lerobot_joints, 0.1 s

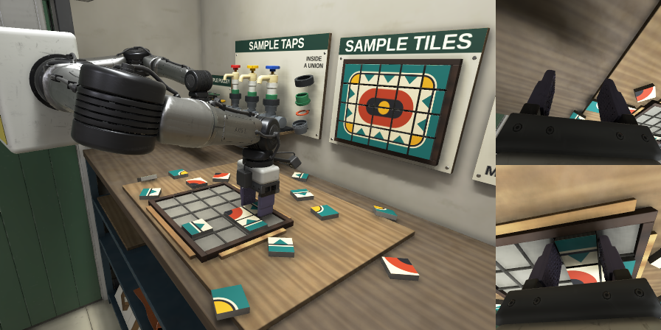R joints 89 104 -105 116 83 -76 23, 290 -566 39, 0 -1 -100, -17 -99 1, 54. L joints 99 -3 -102 85 100 -79 86, 461 -133 124, 0 0 -100, 0 -100 0, 60. Torso joints 243. Base. Camera -188 -984 352, 69 65 -32, 69 -72 2
{"right_j1.pos": 89.4, "right_j2.pos": 104.4, "right_j3.pos": -104.8, "right_j4.pos": 116.4, "right_j5.pos": 82.9, "right_j6.pos": -76.4, "right_j7.pos": 22.7, "right_grip.pos": 57, "left_j1.pos": 99.1, "left_j2.pos": -2.9, "left_j3.pos": -101.6, "left_j4.pos": 85.2, "left_j5.pos": 100.2, "left_j6.pos": -78.9, "left_j7.pos": 86.1, "left_grip.pos": 64, "t1.pos": 243.2, "forward.pos": 0.0, "left.pos": 0.0, "turn_left.pos": 0.0}

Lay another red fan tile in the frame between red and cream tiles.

{"right_j1.pos": 89.5, "right_j2.pos": 104.5, "right_j3.pos": -104.6, "right_j4.pos": 116.5, "right_j5.pos": 83.0, "right_j6.pos": -76.7, "right_j7.pos": 22.6, "right_grip.pos": 66, "left_j1.pos": 99.1, "left_j2.pos": -2.9, "left_j3.pos": -101.6, "left_j4.pos": 85.2, "left_j5.pos": 100.2, "left_j6.pos": -78.9, "left_j7.pos": 86.2, "left_grip.pos": 64, "t1.pos": 243.2, "forward.pos": -0.1, "left.pos": 0.0, "turn_left.pos": 0.0}
